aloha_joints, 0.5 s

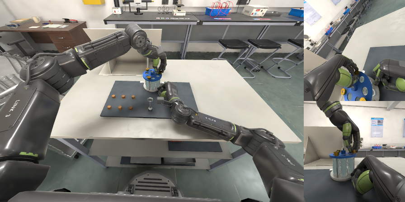R joints 49 33 -71 115 -20 -61 115, 547 -18 876, 62 54 -57, 78 -32 54, 0, tips 21 44 81, 17 50 125, 6 43 74, -10 41 66, -22 39 60. L joints 95 20 -82 76 82 -60 15, 593 -14 962, 6 -5 -100, -72 68 -8, 3, tips 15 -38 123, 24 -63 126, 6 -49 123, -10 -40 59, -21 -41 53. Torso joints 307. Base. Head 2 48. Camera 94 5 1275, 67 3 -74, 4 -100 0
[1.656, 0.343, -1.435, 1.320, 1.430, -1.044, 0.261, 0.03, 0.015, -0.038, 0.123, 0.024, -0.063, 0.126, 0.006, -0.049, 0.123, -0.010, -0.040, 0.059, -0.021, -0.041, 0.053, 0.854, 0.584, -1.242, 2.011, -0.341, -1.071, 2.007, 0.00, 0.021, 0.044, 0.081, 0.017, 0.050, 0.125, 0.006, 0.043, 0.074, -0.010, 0.041, 0.066, -0.022, 0.039, 0.060, 0.307, 0.000, 0.000, 0.000, 0.041, 0.838]

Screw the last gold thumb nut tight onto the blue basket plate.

[1.579, 0.149, -1.206, 0.754, 1.880, -1.367, -0.896, 0.09, 0.015, -0.034, 0.123, 0.024, -0.068, 0.126, 0.006, -0.052, 0.123, -0.010, -0.040, 0.059, -0.021, -0.041, 0.053, 0.852, 0.581, -1.245, 1.998, -0.335, -1.064, 2.008, 0.00, 0.021, 0.045, 0.080, 0.017, 0.051, 0.125, 0.006, 0.043, 0.074, -0.010, 0.040, 0.066, -0.022, 0.039, 0.061, 0.307, 0.000, 0.000, 0.000, 0.040, 0.838]
